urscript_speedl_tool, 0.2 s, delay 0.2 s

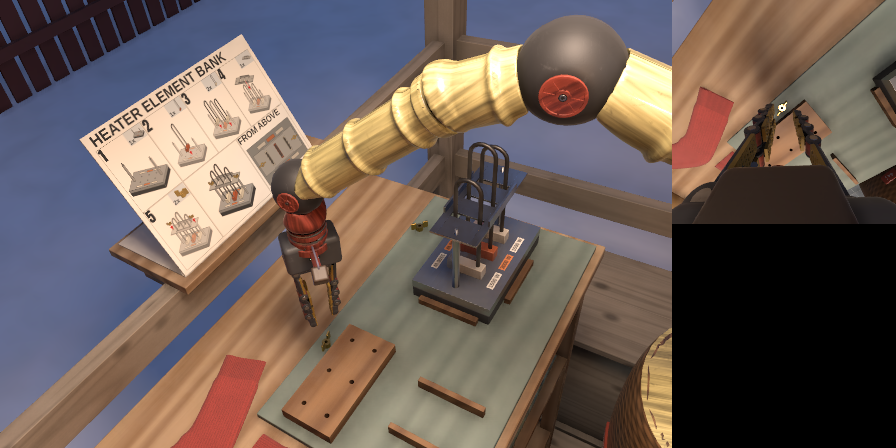R -124 825 715, -1 100 1, 96 1 28, 30. Camera 936, -8 66 75, 99 12 0

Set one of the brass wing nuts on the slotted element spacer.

speedl(in_tool([0.000, 0.000, 0.000, 0.00, 0.00, 0.00]), a=5)
rq_move(198)
